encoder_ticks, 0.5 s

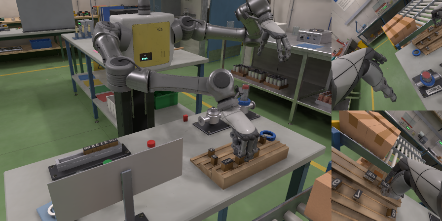R joints 74 32 -69 70 48 -66 61, 848 -119 77, 0 0 -100, 100 -5 0, 13, tips 15 30 134, 16 72 135, 7 47 80, -11 43 71. L joints 51 68 -22 128 65 -99 57, 598 312 272, 0 0 -100, -100 0 0, 104, tips 9 10 133, 25 -112 135, 7 -113 135, -11 -113 131. Torso joints 692. Base. Camera 1262 -680 548, -75 50 -44, 56 83 -1
2886,2416,1268,2842,2595,1300,2742,13,15,30,134,16,72,135,7,47,80,-11,43,71,2631,2817,1799,3501,2791,922,2697,104,9,10,133,25,-112,135,7,-113,135,-11,-113,131,692,0,0,2048

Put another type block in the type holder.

2885,2416,1268,2842,2594,1300,2742,3,17,37,134,17,64,136,6,47,79,-11,43,70,2631,2817,1799,3501,2791,922,2697,104,9,10,133,25,-112,135,7,-113,135,-11,-113,131,692,0,0,2048
